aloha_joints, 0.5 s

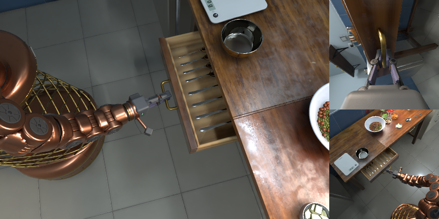R joints 24 20 32 28 87 16 -92, 643 -192 36, 93 25 -25, -26 0 -97, 9. Torso joints 425. Camera 577 -530 856, 6 33 -94, 97 -24 -3
[0.410, 0.344, 0.552, 0.495, 1.516, 0.277, -1.611, 0.09, 0.425]

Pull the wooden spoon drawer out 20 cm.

[0.481, 0.345, 0.530, 0.511, 1.512, 0.279, -1.649, 0.01, 0.425]
